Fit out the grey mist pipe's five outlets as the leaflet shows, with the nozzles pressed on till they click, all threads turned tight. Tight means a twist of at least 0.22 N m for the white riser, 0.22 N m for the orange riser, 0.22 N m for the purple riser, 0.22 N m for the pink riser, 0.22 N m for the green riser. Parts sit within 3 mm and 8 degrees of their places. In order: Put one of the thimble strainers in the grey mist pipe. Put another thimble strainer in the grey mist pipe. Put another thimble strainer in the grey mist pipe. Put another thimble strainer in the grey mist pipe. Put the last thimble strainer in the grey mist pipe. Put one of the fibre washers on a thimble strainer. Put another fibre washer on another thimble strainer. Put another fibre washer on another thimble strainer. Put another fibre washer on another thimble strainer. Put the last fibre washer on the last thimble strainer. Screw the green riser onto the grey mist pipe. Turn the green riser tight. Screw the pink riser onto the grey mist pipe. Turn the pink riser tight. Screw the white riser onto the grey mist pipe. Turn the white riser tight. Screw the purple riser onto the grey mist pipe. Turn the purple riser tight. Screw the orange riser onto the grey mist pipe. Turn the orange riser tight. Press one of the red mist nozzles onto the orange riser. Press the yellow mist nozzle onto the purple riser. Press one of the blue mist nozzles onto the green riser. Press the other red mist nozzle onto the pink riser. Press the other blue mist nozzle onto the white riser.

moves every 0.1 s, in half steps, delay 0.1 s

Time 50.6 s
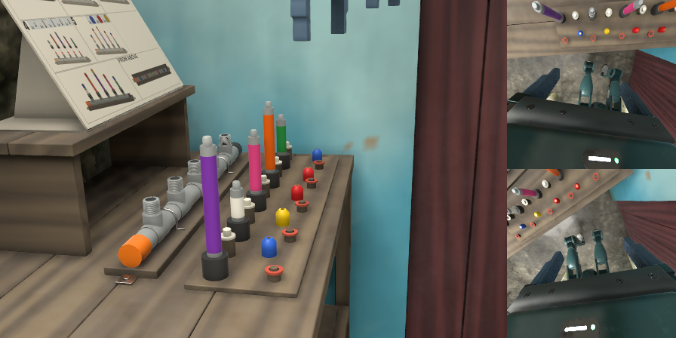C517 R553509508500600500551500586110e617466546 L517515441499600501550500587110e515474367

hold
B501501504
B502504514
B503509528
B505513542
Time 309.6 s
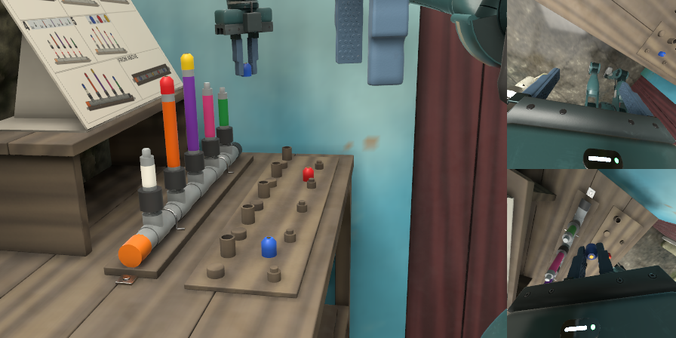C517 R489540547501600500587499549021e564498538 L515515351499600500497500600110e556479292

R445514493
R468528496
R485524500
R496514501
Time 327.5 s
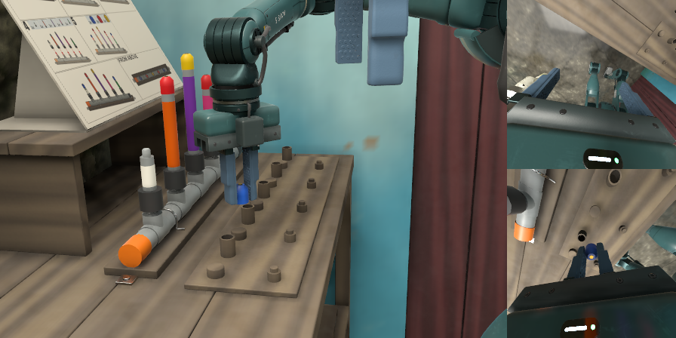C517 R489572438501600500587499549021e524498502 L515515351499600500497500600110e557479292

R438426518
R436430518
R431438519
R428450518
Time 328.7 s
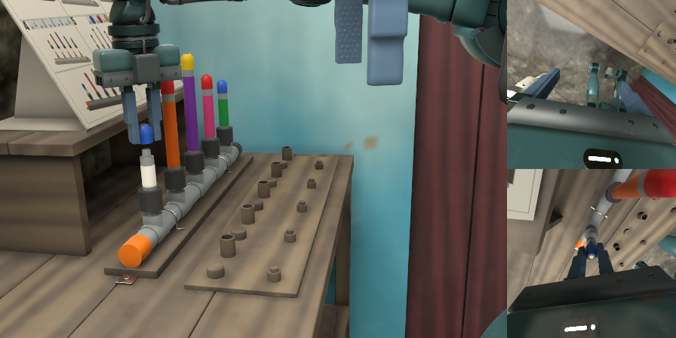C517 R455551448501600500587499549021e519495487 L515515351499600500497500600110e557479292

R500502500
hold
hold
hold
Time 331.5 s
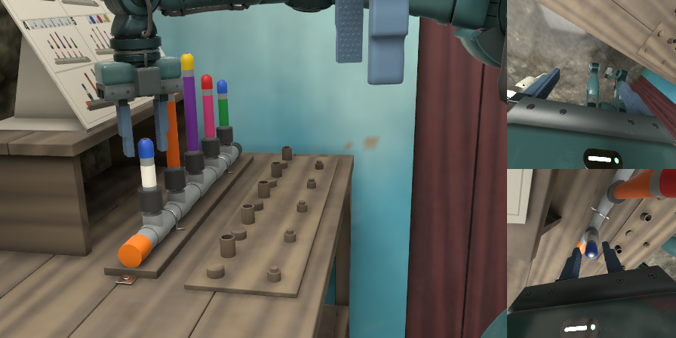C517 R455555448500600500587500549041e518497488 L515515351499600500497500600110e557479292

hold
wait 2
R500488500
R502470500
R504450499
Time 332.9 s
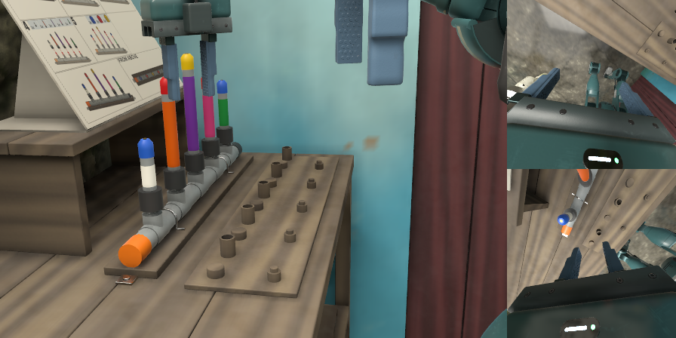C517 R473535444500600500587500549041e526484499 L515515351499600500497500600110e557479292

R554498486
R535500491
R517500496
R506500499
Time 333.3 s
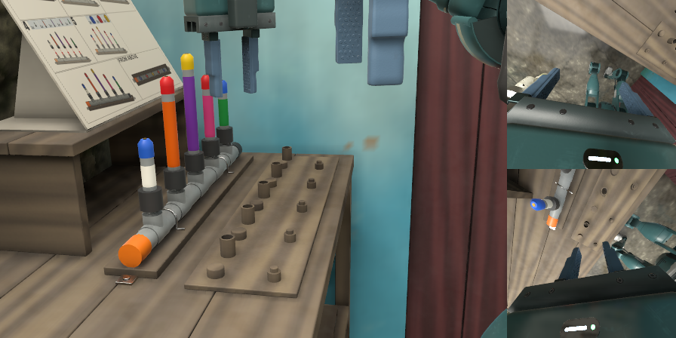C517 R489534440500600500587500549041e529482503 L515515351499600500497500600110e557479292

hold
R500500500
hold
hold
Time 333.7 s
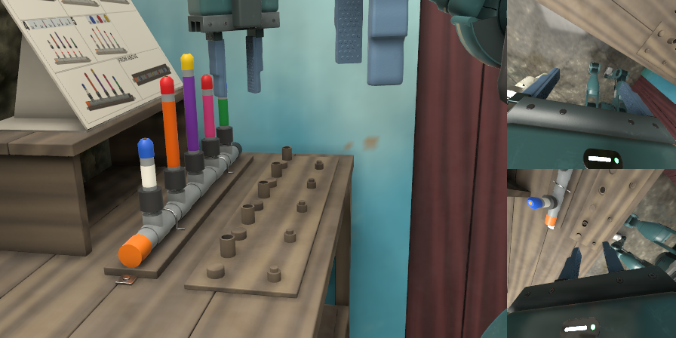C517 R489534440500600500587500549041e529482503 L515515351499600500497500600110e557479292

hold
hold
hold
hold
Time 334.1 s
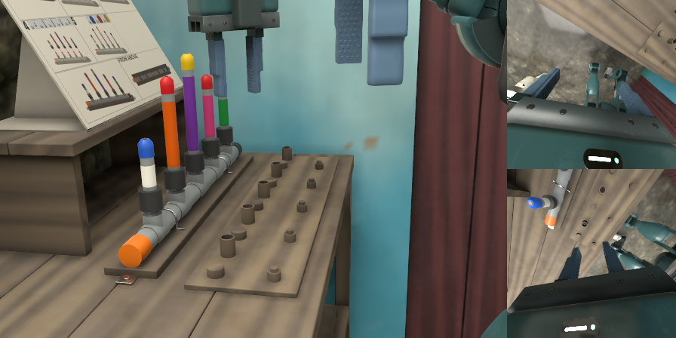C517 R489534440501600500587499549041e529482503 L515515351499600500497500600110e557479292

done
